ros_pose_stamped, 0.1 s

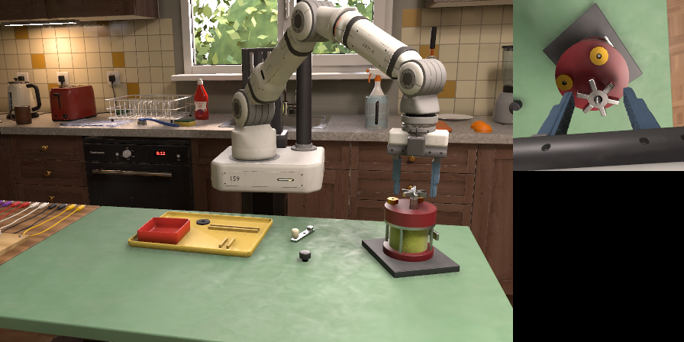R 581 425 157, 0 0 -100, 23 97 0, 60. Base. Camera 1568 271 438, -96 -17 -24, -17 99 -2
pose: {position: {x: 0.5806, y: 0.4246, z: 0.1575}, orientation: {x: -0.114, y: -0.993, z: 0.000, w: 0.001}}
gripper: {position: 0.0599}
base: {forward: 0.0000, left: 0.0000, turn_left: 0.000}

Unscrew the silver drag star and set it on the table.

pose: {position: {x: 0.5808, y: 0.4247, z: 0.1570}, orientation: {x: -0.268, y: -0.963, z: 0.000, w: 0.001}}
gripper: {position: 0.0199}
base: {forward: 0.0001, left: 0.0000, turn_left: 0.000}
